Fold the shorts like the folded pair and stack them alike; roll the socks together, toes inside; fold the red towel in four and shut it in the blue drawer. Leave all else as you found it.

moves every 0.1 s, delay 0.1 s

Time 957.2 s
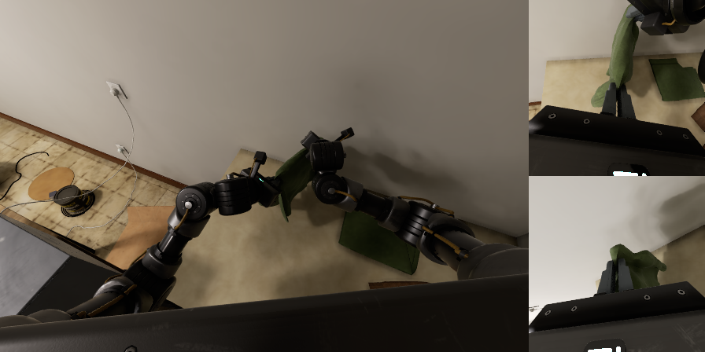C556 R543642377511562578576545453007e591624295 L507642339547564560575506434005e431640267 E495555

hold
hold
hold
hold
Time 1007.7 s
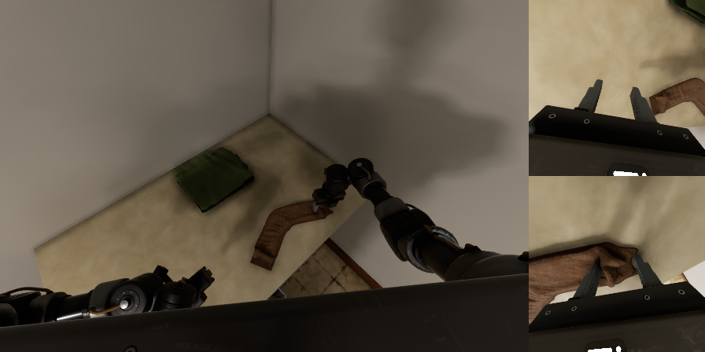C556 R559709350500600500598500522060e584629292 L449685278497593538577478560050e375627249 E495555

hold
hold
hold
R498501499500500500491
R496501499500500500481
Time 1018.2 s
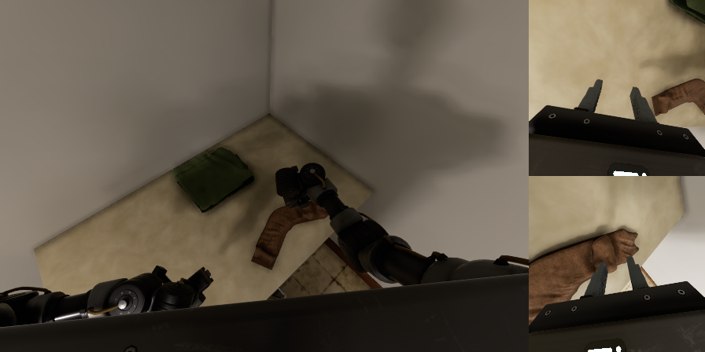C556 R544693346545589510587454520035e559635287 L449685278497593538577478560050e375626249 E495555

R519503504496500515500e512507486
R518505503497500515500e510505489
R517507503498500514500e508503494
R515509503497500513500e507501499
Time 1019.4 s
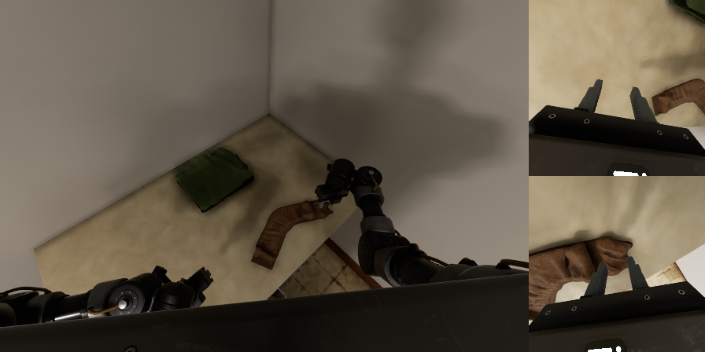C556 R560702350500600500598500522035e569638282 L449685278497593538577478560050e375626249 E495555

R500500499
hold
R501501499
hold
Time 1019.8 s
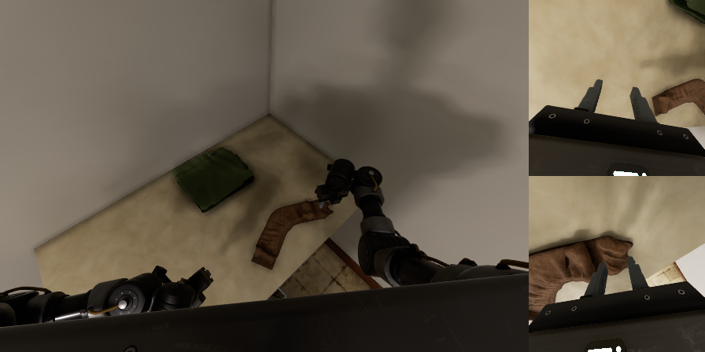C556 R560702349500600500598500522035e570638282 L449685278497593538577478560050e375626249 E495555

hold
hold
R500503500
R500507500
R499510499
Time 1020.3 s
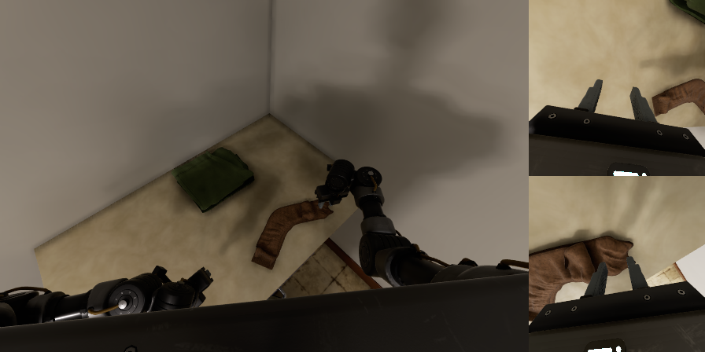C556 R560703349500600500598500522035e570638282 L449685278497593538577478560050e375626249 E495555

R498512499
R498512499
R499512500
R499511500
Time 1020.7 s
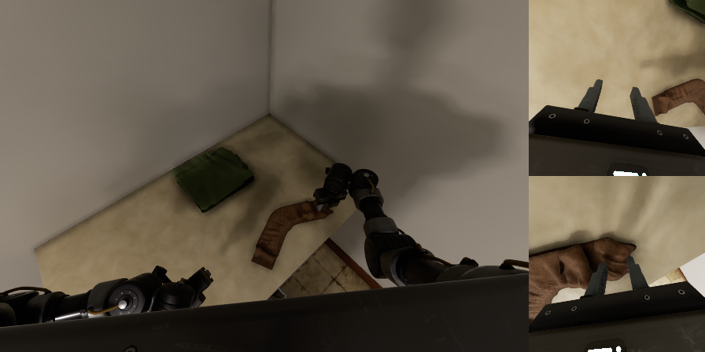C556 R560708349500600500598500522035e574637282 L449685278497593538577478560050e375626249 E495555

R500509500
hold
hold
hold
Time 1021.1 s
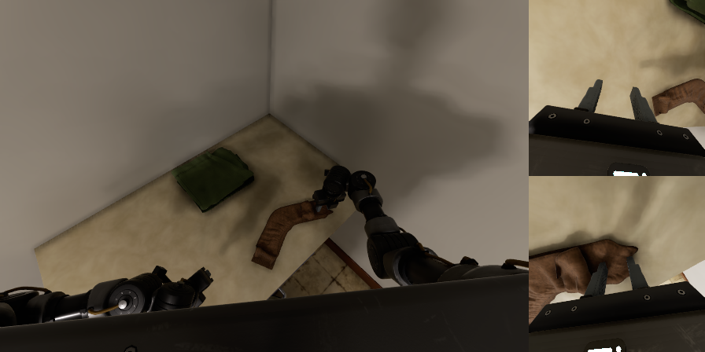C556 R560710349500600500598500522035e575637283 L449685278497593538577478560050e375626249 E495555

R499503499500500500494
R497502499500500500490
R496502499500500500490
R496502499500500500490
R498502498500500500493
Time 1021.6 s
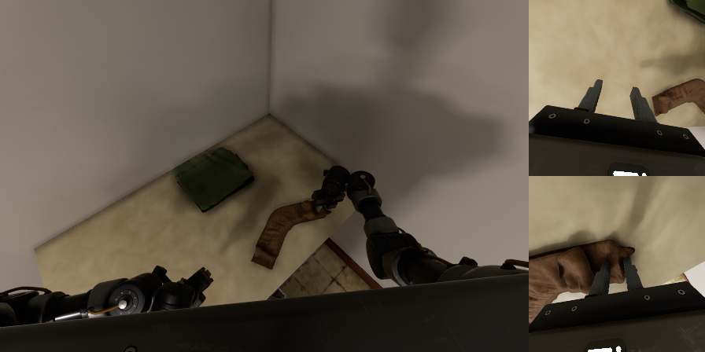C556 R558710349500600500598500522024e575637282 L449685278497593538577478560050e375626249 E495555

R497502498500500500490
R497502498
R497502499499500500497
hold
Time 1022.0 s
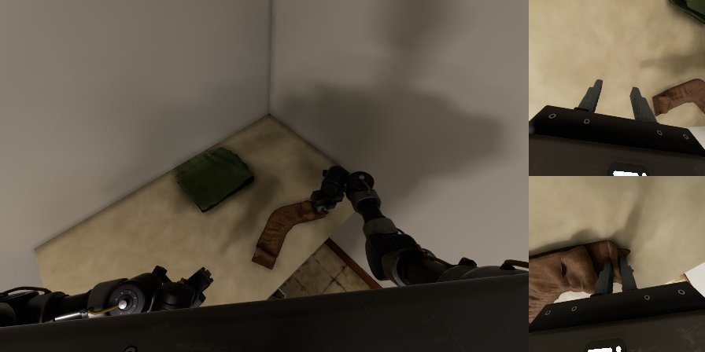C556 R557710349500600501598500522011e574638282 L449685278497593538577478560050e375626249 E495555

hold
hold
R500502499500500500495
R500502499500500500495
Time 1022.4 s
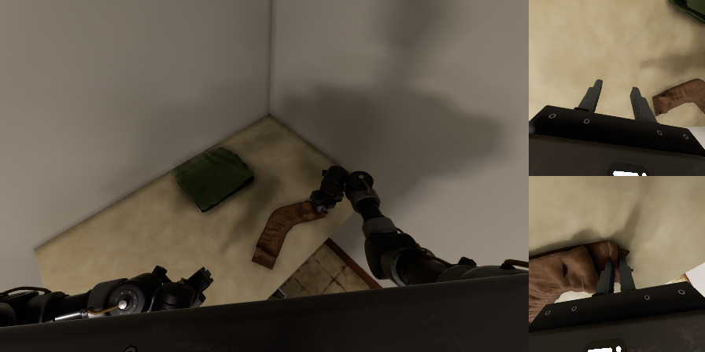C556 R557710349499600500598501522005e574637282 L449685278497593538577478560050e375626249 E495555

hold
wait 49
R498497499501500495500
R496491498502500491500
R494487499503500489500
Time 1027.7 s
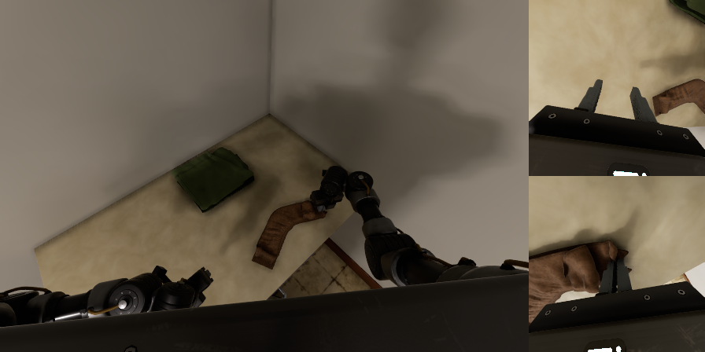C556 R557710348502600501598498522004e574638281 L449685278497593538577478560050e375626249 E495555

R494486499503500488500
R494488498503500487500
R493490499503500486500
R492492499503500485500
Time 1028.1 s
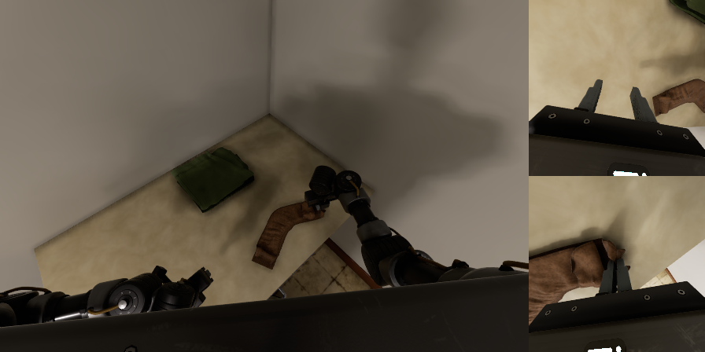C556 R555704348519598505596481521004e572639280 L449685278497593538577478560050e375626249 E495555

R491493499503500484500
R490494499503500484500
R489495498504500484500
R489496498504500484500
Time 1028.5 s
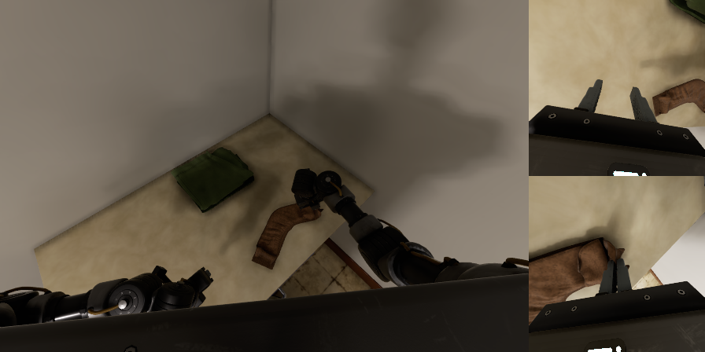C556 R551701347540591509589459520004e571637284 L449685278497593538577478560050e375626249 E495555

R489497498504500484500
R490498498503500485500
R490500498503500486500
R491502499503500487500
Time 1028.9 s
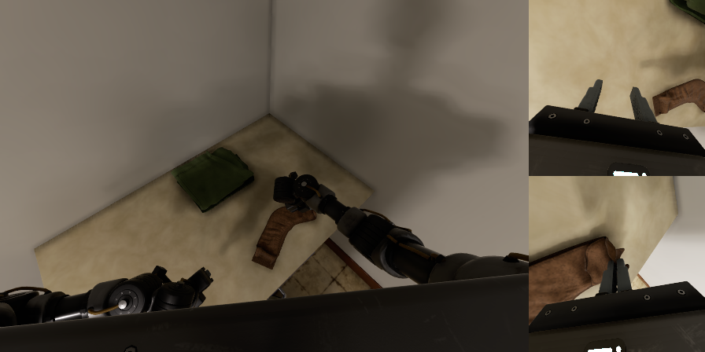C556 R546700347560579514577439517004e565633290 L449685278497593538577478560050e375626249 E495555

R491503499503500488500
R492504498503500489500
R493504498502500490500
R496502499501500494500
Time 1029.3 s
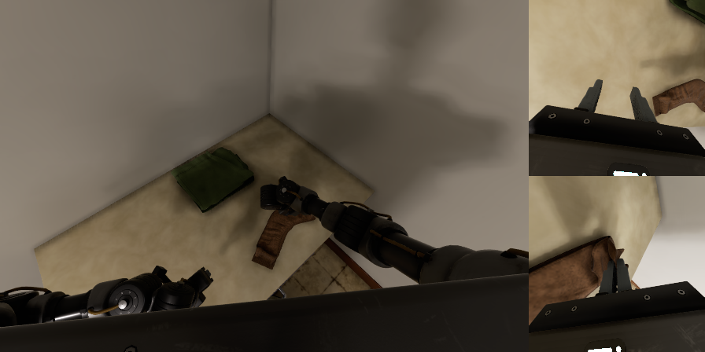C556 R543701346573566517565425514004e555630295 L449685278497593538577478560050e375626249 E495555

hold
R500500500500500500500
hold
hold
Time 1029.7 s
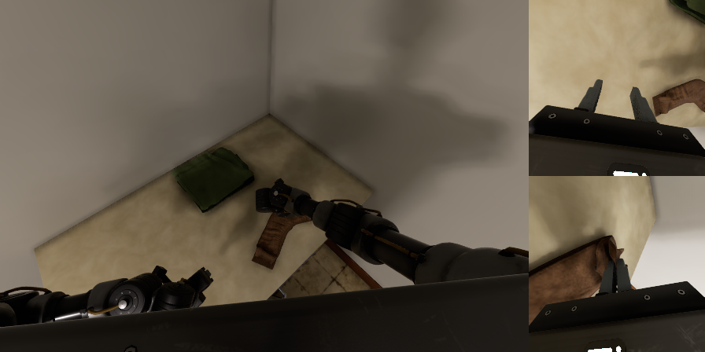C556 R542702346577562517560421514004e550628296 L449685278497593538577478560050e375626249 E495555

R501499500500500500512
R502498500500500500523
R501497499
R497496499500500501506
